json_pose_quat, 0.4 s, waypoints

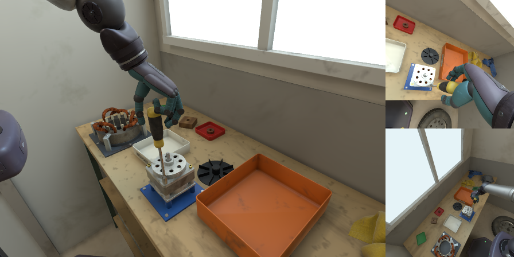R 418 -248 1124, -24 6 -97, 89 -39 -25, 44, tips 15 17 125, 23 77 126, 6 77 125, -10 40 66, -21 39 60. Base. Camera 221 -652 1360, 51 69 -51, 78 -62 -5
{"arm": {"position": [0.418, -0.248, 1.124], "rotation": [0.093, -0.830, -0.543, 0.084], "gripper": 0.044, "thumb": [0.015, 0.017, 0.125], "index": [0.023, 0.077, 0.126], "middle": [0.006, 0.077, 0.125], "ring": [-0.010, 0.040, 0.066], "little": [-0.021, 0.039, 0.060]}, "base": [0.000, 0.000, 0.000]}

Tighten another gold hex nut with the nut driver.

{"arm": {"position": [0.419, -0.246, 1.123], "rotation": [0.052, -0.446, -0.880, 0.154], "gripper": 0.045, "thumb": [0.015, 0.018, 0.125]}}
